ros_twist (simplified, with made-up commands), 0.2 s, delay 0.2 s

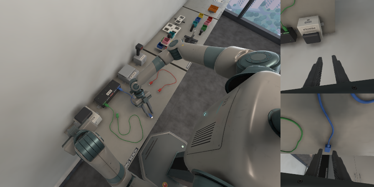R 348 -116 33, -65 17 -74, -25 -97 0, 30. L 588 252 310, 70 0 -71, -1 100 0, 30. Base. Camera 265 214 935, 23 -42 -88, -83 -55 4

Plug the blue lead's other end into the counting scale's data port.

right_twist: {linear: {x: -0.002, y: 0.002, z: -0.001}, angular: {x: 0.00, y: 0.02, z: 0.00}}
right_gripper: {position: 0.030}
left_twist: {linear: {x: 0.000, y: 0.000, z: 0.000}, angular: {x: 0.00, y: 0.00, z: 0.00}}
left_gripper: {position: 0.030}
cmd_vel: {linear: {x: 0.000, y: 0.000}, angular: {z: 0.00}}
